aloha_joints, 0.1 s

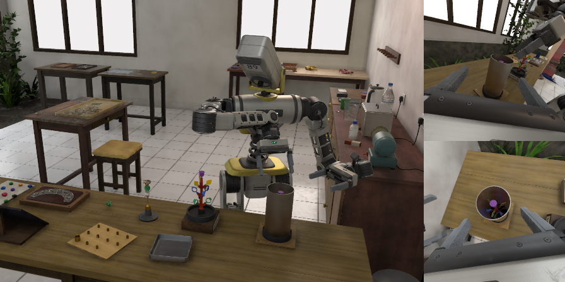R joints 98 19 -94 136 -118 97 -68, 345 -28 1053, 57 4 -82, 7 -100 0, 110. L joints -4 18 13 116 -80 80 -64, 380 145 1017, 29 -95 -9, -96 -30 0, 110. Torso joints 462. Base. Camera 1675 -481 1649, -93 14 -33, 14 99 2
[-0.072, 0.322, 0.225, 2.022, -1.392, 1.389, -1.116, 1.00, 1.708, 0.340, -1.636, 2.376, -2.060, 1.696, -1.190, 1.00, 0.462, 0.000, 0.000, 0.000]

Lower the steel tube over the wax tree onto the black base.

[-0.072, 0.322, 0.225, 2.023, -1.393, 1.388, -1.115, 1.00, 1.733, 0.330, -1.594, 2.396, -2.002, 1.726, -1.172, 1.00, 0.462, 0.000, 0.000, 0.000]
